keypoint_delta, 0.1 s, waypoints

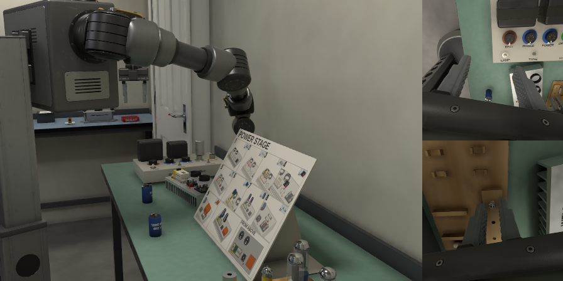R 107 458 1502, 0 100 0, -87 0 -49, 18. L -295 178 1730, 0 100 0, 100 0 8, 60. Base. Camera 490, 0 19 98, 100 1 0

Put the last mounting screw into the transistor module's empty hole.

R500500500484499492515499509 L500500500501501500501501500 B500500500
